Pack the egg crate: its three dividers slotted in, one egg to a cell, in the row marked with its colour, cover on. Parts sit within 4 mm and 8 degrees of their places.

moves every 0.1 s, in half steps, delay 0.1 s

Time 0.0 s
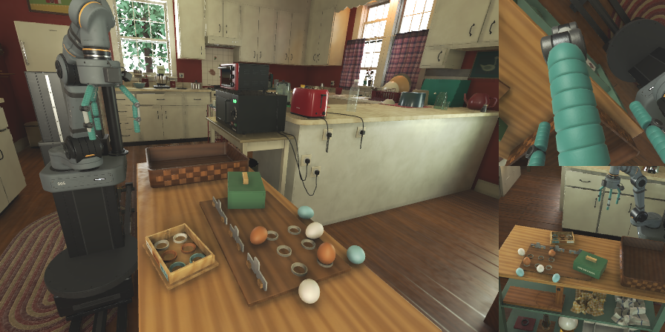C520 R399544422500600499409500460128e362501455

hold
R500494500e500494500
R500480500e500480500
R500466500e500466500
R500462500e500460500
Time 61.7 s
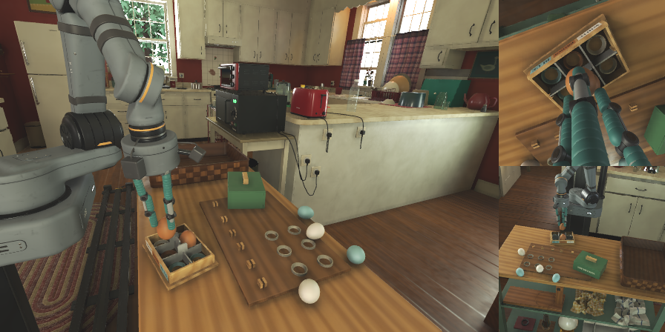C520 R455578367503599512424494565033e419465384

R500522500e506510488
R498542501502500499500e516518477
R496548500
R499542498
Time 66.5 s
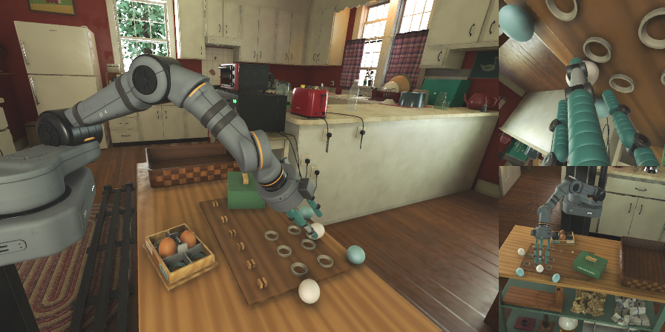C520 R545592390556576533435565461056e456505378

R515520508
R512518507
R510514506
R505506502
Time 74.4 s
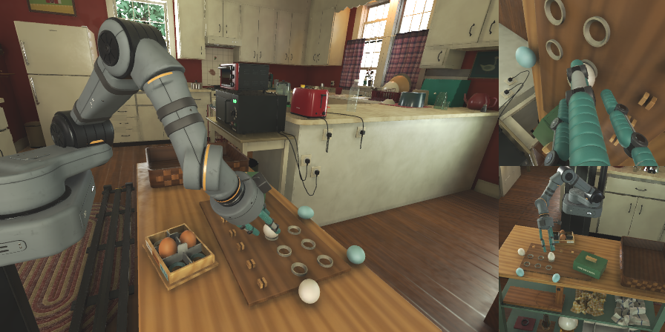C520 R515592385542573554499560420047e451493365

R505514511
hold
R503502501
R500500500
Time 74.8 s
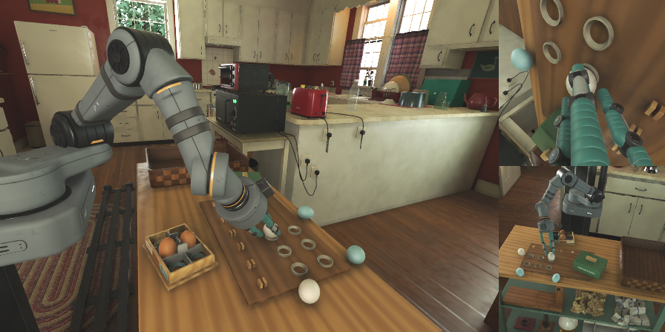C520 R516595387542573554499560420040e453495365

R500500500500498500492
hold
hold
hold
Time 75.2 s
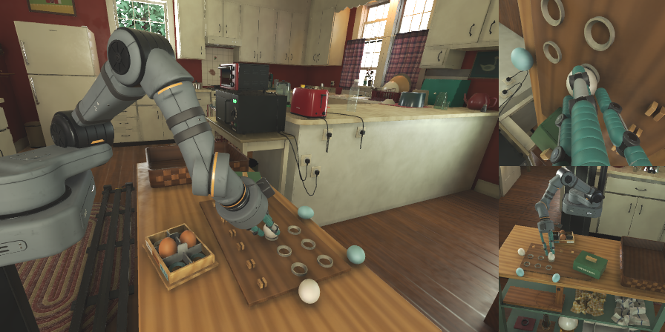C520 R516595387541573555499560420034e453495365

hold
hold
R491484500496500502500
R479468499491496504500
R451460499482492509500
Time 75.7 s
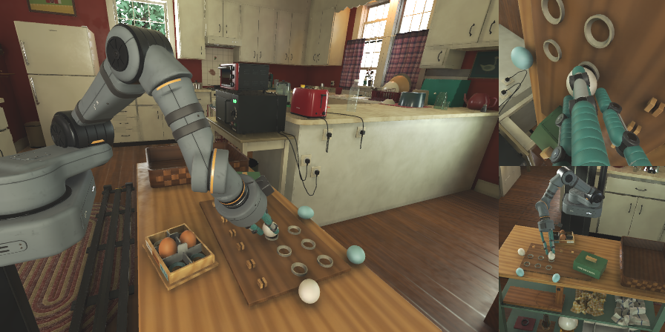C520 R515593387540574553499559419034e453494366

R422462500474488515500
R405464501468486517500
R400468499467484518500
R398472500467484520500
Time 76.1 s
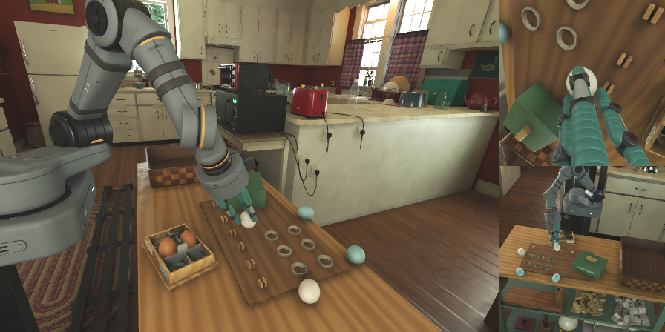C520 R498585387529587540501541409034e441480374

R397476498467484520500
R397478498469484519500
R396482497469486519500
R399486498469486519500
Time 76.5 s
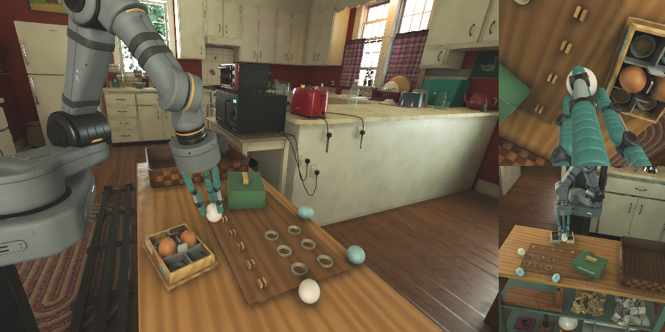C520 R476579386513597521508520402034e426470385

R406492499471486518500
R428500499476490516500
R453508498483492510500
R475508499490496507500
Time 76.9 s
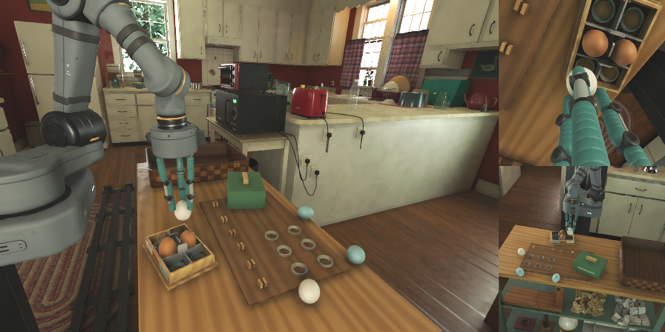C520 R459578386502600502514502401034e414466392

R491504500
hold
R500500500501500502500
hold
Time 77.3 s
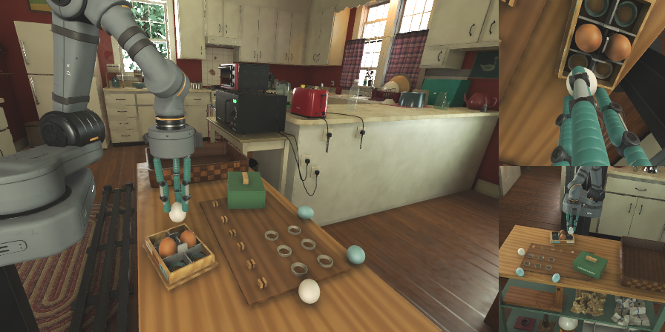C520 R457579386500600499516499401034e413466393

hold
R500522500498500501500
R502542499
R501546502498500501500
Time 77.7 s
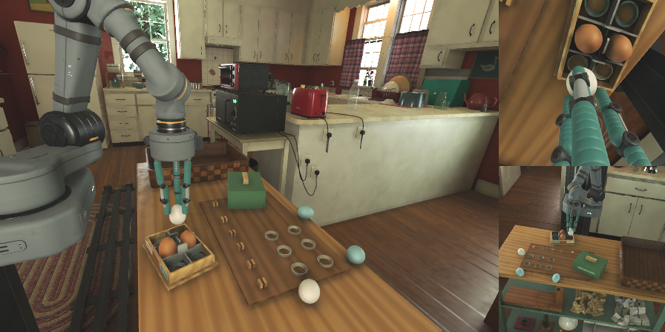C520 R457581386499600499516499401034e415467393

R502538499497500499500e521516499
R500534500e521518499
R500532500e519514498
R502522499
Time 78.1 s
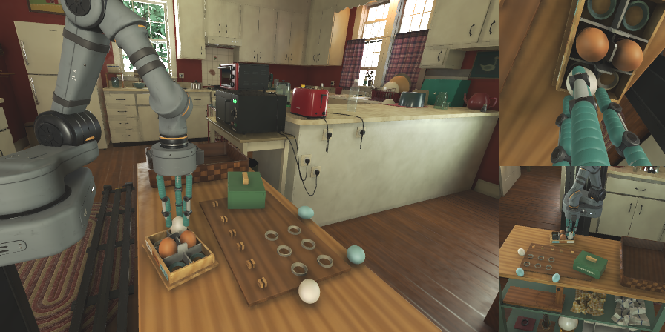C520 R457591386499600498516498401034e421470392

R500510500
R500502500
R500500500500500500504
hold
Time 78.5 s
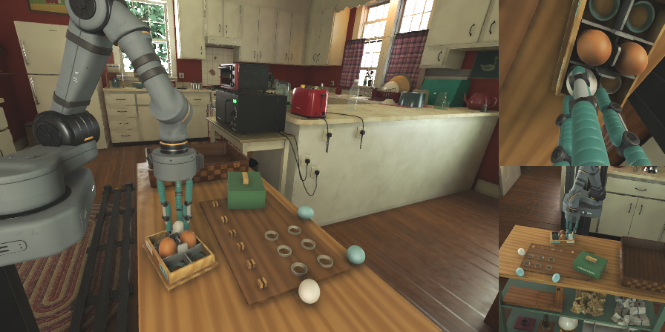C520 R457593386499600498516498401034e423472392

hold
hold
hold
hold
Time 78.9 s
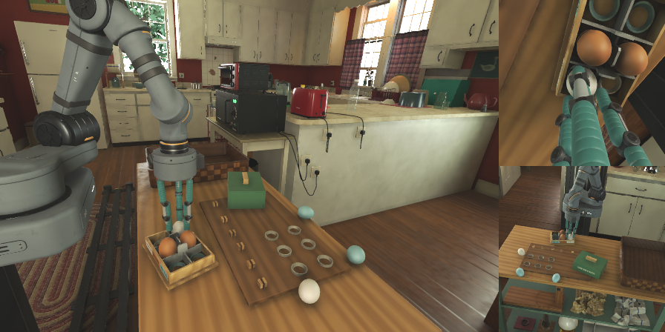C520 R457593386499600498516498401036e423472392

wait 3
R500498500
R502482499
R510466497497504499506
R537468484495514498500
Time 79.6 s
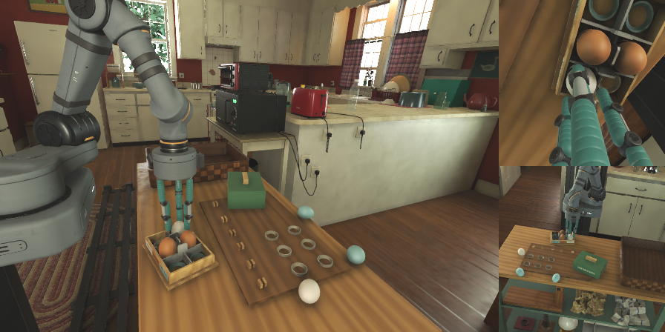C520 R458591386499600498516498401038e422471392

R567478472491526500511
R586488463488532499500
R592494460488532497506
R592498460488534497500
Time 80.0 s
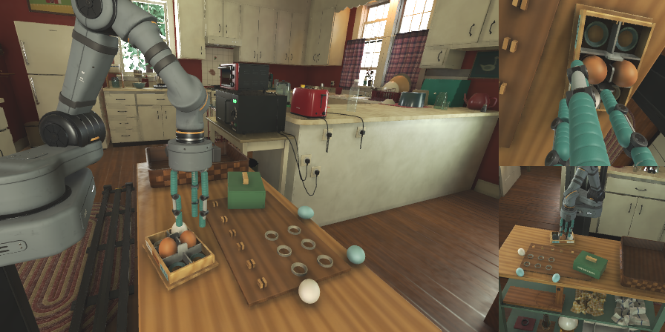C520 R470586381499600492499492400049e428472392

R594500459488534497508
R595500459489534496500
R594500459488532494508
R592502460487532495500
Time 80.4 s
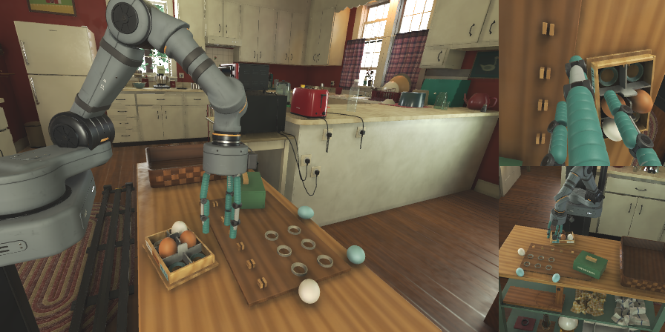C520 R490585372497599483474483405061e445478389

R592506460487532495500
R594506459487534495500
R593506458487534495500
R593508458488532494500
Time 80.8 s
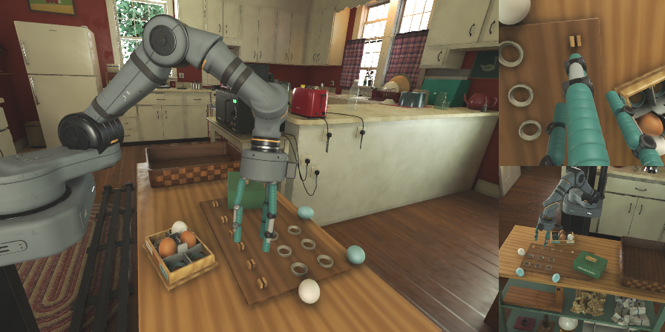C520 R510586363493596474450475417066e463488386

R591512459488532494500
R587512460489530496500
R578514463489526496500
R556516469491522495500
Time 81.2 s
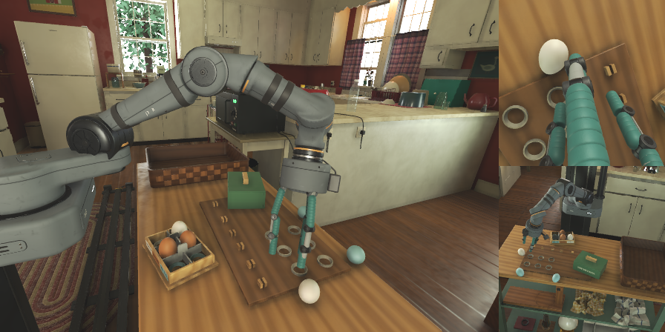C520 R529588354488594468431469434066e482501381

R534516479494514496500
R517510490498506496500
hold
hold
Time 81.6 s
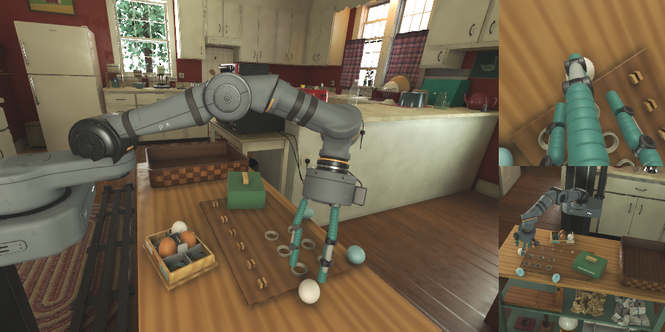C520 R538591348485593465423467445066e491511377

hold
hold
R499514494500500500495
R496526487500502500490
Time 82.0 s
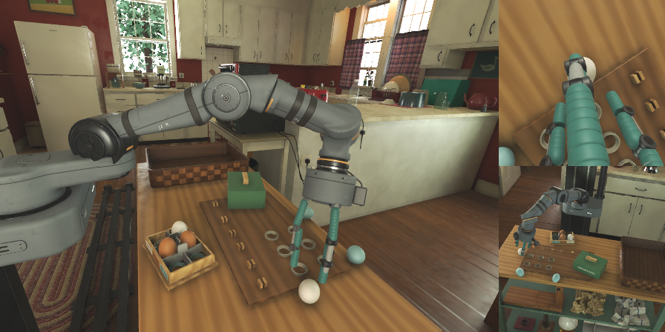C520 R538591348486593465423468445066e491510377

R497532484
R498528486500500500491e500518496
R497524488e499520498
R497520490e496510497
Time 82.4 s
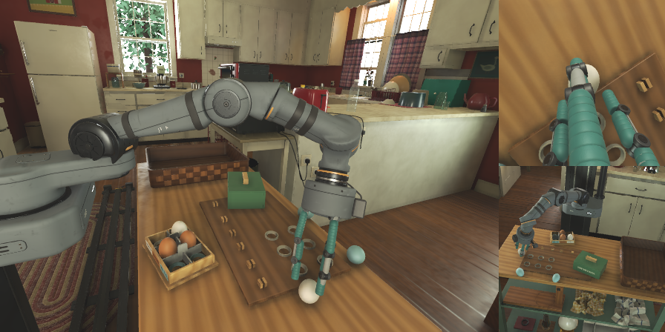C520 R537597345485593466423468445053e491514375

R499514494e501506497
R498508496
hold
R500500500
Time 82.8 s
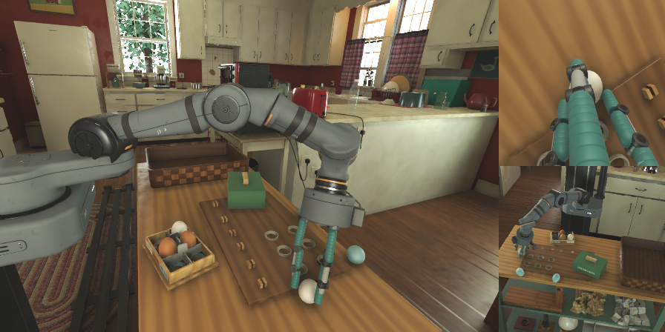C520 R537601344486593465423468445052e491515375

hold
R500500500500500500492
hold
hold
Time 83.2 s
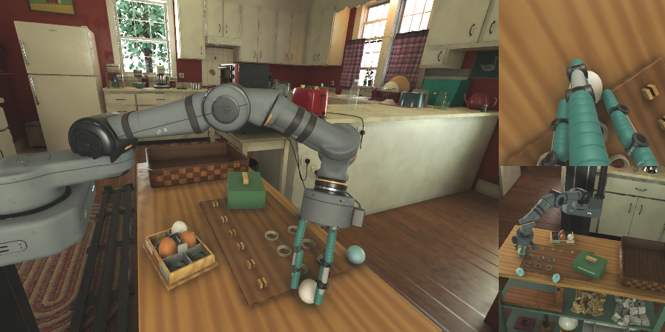C520 R537601344486593465423468445051e491515375

hold
hold
hold
R501486502507498497500
R499474507514494493500
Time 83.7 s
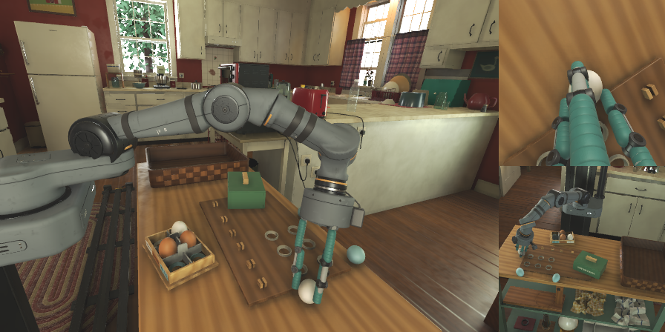C520 R537600344486593466423468445046e491515375

R495470518522488490500
R491476528528482489500
R491480533530482488500
R490484534532482487500
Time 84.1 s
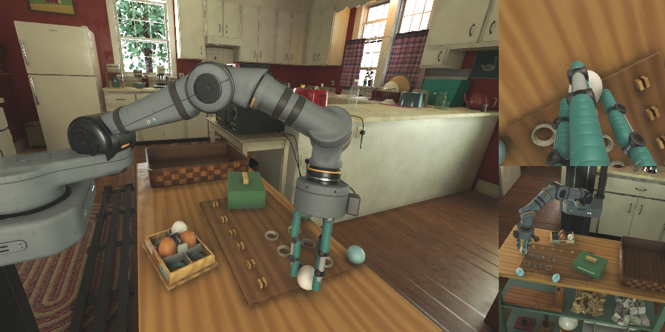C520 R536595349496598482427485433046e484506373

R489488536532482489500
R487488537532482489500
R489490536532482487500
R487492537532482487500
